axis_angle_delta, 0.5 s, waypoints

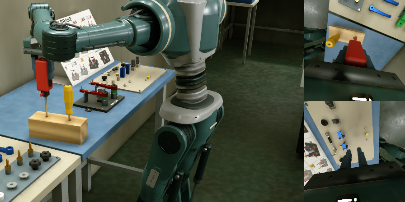R 423 -321 146, 0 0 -100, -99 -17 0, 19. L 356 351 219, 0 0 -100, 96 28 0, 42. Base. Camera -663 1384 734, 46 -80 -39, -86 -52 4

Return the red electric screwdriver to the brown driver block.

right position: 0.0 0.0 0.0
left position: -0.1 0.0 -3.9; gripper: 3.2
base: 0.0 0.0 0.0
